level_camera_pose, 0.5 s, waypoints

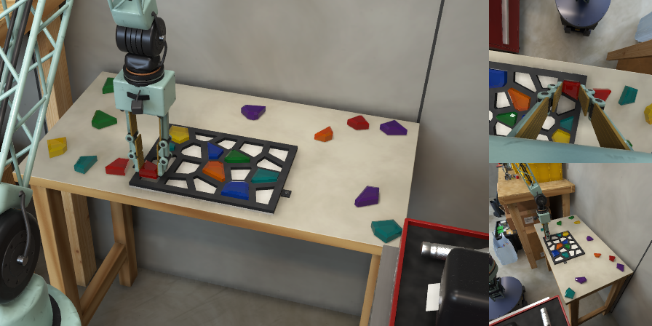R -204 1028 1366, 0 100 0, -97 0 26, 45. Camera 1935, 1 60 80, 100 -2 0
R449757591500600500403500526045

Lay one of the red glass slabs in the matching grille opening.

R449759591500600500404500527031
